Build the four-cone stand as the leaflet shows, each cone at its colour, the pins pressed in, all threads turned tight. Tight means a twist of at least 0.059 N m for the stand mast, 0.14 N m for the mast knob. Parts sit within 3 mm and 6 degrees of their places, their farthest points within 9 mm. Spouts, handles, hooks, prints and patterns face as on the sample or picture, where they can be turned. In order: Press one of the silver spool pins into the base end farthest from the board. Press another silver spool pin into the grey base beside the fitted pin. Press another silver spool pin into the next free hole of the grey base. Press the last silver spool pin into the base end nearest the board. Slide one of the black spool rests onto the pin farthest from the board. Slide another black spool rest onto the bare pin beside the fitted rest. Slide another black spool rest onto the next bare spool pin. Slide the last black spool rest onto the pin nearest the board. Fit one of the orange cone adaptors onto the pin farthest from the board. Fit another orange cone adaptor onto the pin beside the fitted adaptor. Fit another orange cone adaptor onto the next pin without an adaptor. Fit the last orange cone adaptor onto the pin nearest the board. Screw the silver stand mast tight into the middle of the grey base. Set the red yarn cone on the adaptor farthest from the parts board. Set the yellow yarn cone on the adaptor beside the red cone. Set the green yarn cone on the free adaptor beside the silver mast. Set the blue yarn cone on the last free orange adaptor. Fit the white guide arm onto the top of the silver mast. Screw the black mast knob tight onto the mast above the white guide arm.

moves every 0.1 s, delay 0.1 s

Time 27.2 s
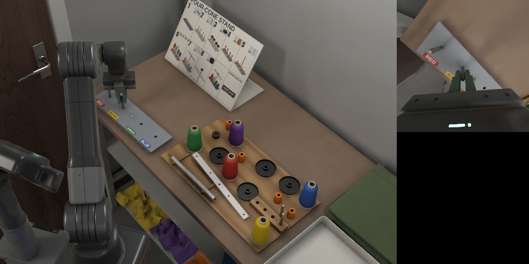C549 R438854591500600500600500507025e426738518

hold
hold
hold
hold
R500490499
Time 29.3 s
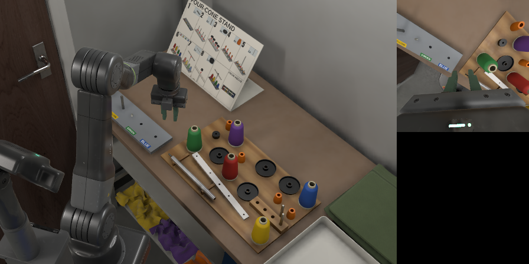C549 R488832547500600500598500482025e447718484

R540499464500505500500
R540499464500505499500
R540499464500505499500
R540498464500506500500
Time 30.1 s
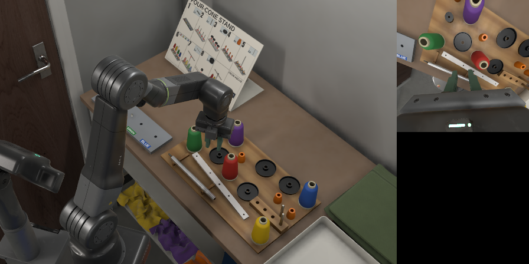C549 R523832516500600500594501467025e462718474

R539499463499505499500
R540499464499505500500
R540499464500505500500
R539499464500505499500
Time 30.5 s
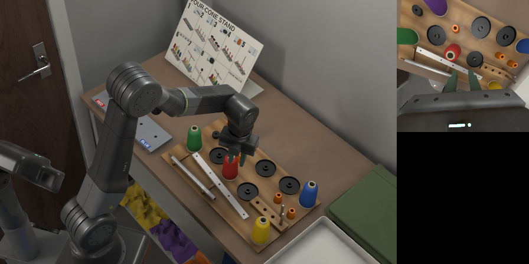C549 R540831501499600500592501460025e472720471

R539499464500506499500
R539501465500506499500
R539503465499505500500
R537506466499505500500
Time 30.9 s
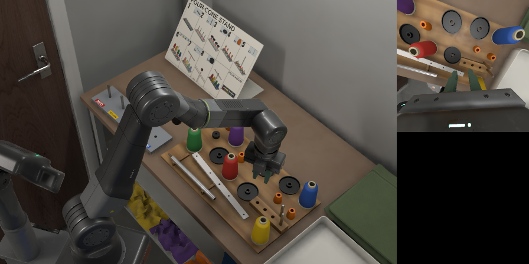C549 R558832485500600501588501452025e483725467

R533510469500504499500
R522514479500502499500
R511514489
R504508496
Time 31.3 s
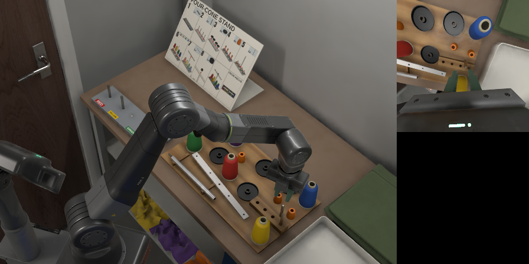C549 R570837474499600500586501448025e492730465

R500502499
hold
hold
hold
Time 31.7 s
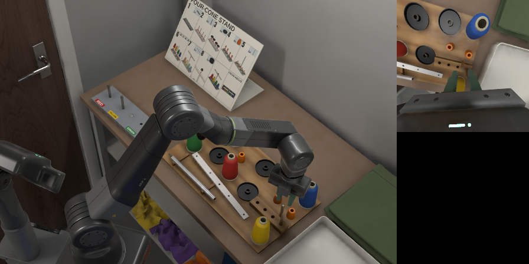C549 R571838474500600500586500448025e493730465

hold
hold
R498499501
hold
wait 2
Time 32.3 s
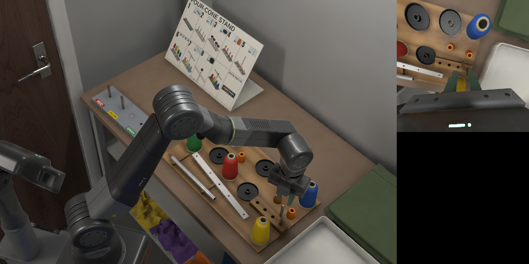C549 R571838474500600500586500448025e492730465

R499508500
R499518500
R499525500
R499526500500501500500
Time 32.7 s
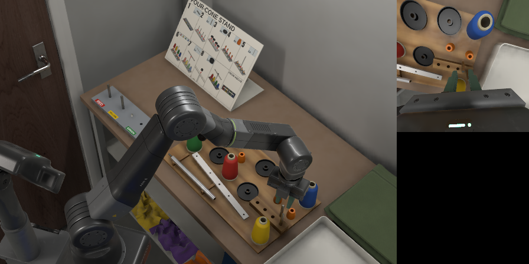C549 R571845474500600500586500448025e495733466

R498522500
R498515499
R499506499
hold
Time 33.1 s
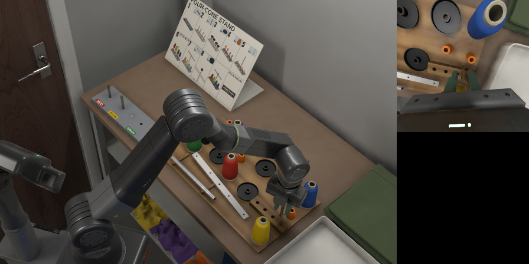C549 R570852474500600500585500448025e498735467

hold
R499499500500500500475
hold
hold
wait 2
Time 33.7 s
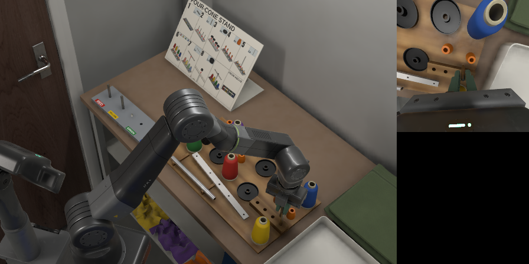C549 R570852474500600500585500448008e498735467

hold
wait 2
R499490500
R499478500
R498463500500498500500
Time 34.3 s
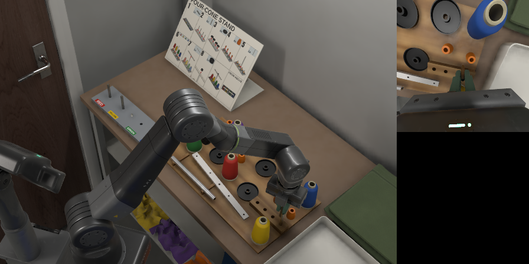C549 R571850474500600500585500448008e497734466

R496453502500496500500
R489449508500496500500
R481451515500496500500
R472461524500495500500
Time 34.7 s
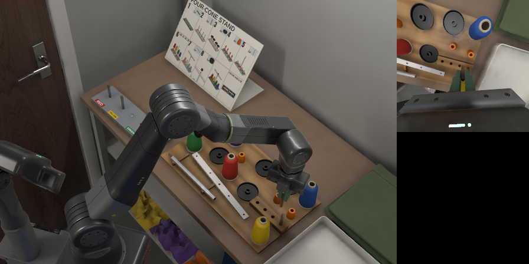C549 R568830477500600500588500452008e485725464

R464473530500495500500
R459485534500495500500
R457494535500495500500
R456501536500496500500
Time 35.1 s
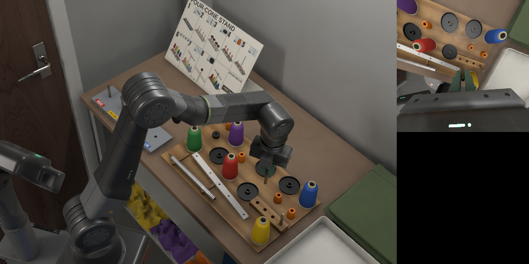C549 R552820490500600500591499459008e471719467

R456505536501496501500
R457507536501495501500
R457507536500495500500
R456507536500495500500
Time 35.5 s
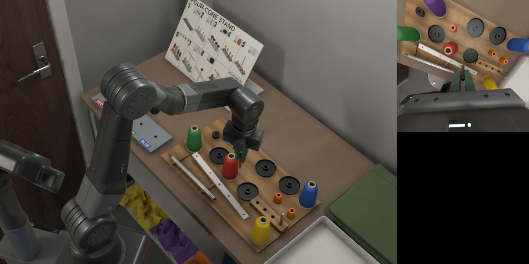C549 R534823505500600500594500465008e461716470

R456507535501496500500
R457508535501496501500
R456507536500495501500
R457507536500495500500
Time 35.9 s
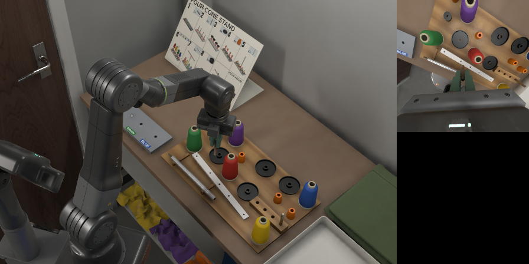C549 R515826521500600500596500471008e454716474

R457507536501495500500
R457507536501495501500
R457507536501496501500
R457507536500496500500
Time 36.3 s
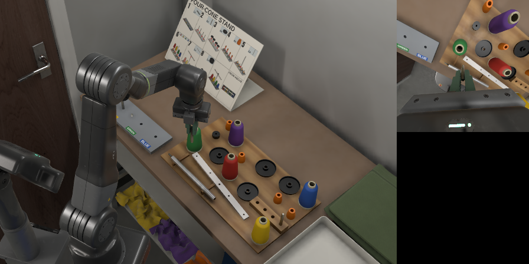C549 R497829537500600500598500478008e448716480

R457508535500495500500
R457508535501495500500
R457508535501495501500
R457509536500495501500
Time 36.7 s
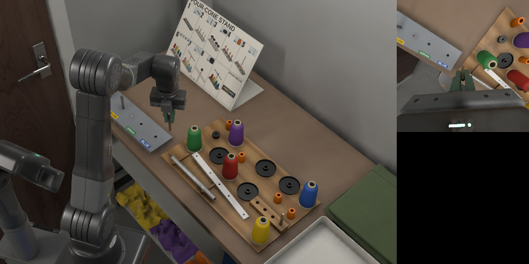C549 R478833552501600500599499485008e442719488

R458511535500496501500
R461514533501496500500
R465517529501496500500
R475518520
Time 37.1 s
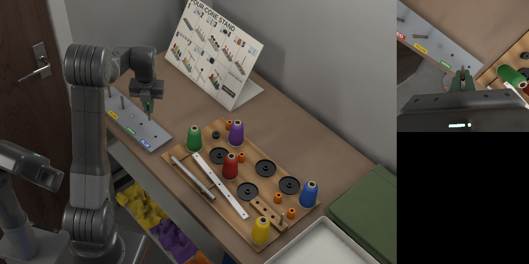C549 R460839567500600500600500492008e436724499

R487517510
R496510503
hold
hold
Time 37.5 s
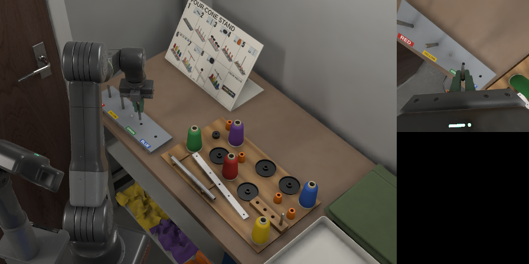C549 R455845572500600500600500493008e435727503

hold
R500499499
R500499498
R501499498
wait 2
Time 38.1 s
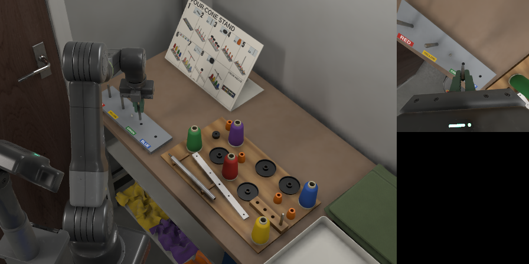C549 R455845571500600500600500493008e435726503

hold
R500506499500499500500
R500512499
R500513499
R500509499
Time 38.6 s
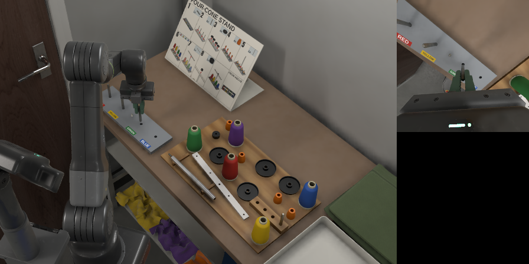C549 R455848571500600500600500494008e435728506

R500506499
R500505499
R500505499
R500506499
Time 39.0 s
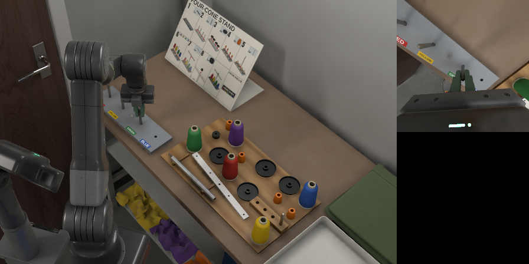C549 R455851571500600500600500494008e435729507

R500507499
R500507499
R500508499
R499508499
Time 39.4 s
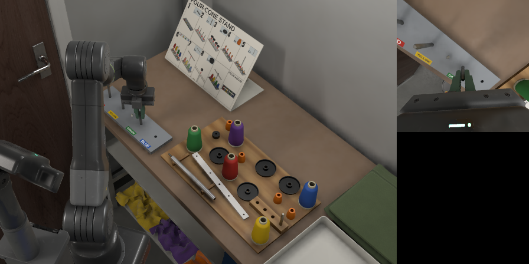C549 R456853571500600500600500494008e435730508

hold
R499508499
hold
R500508499
R500508499500500500517
R499505499
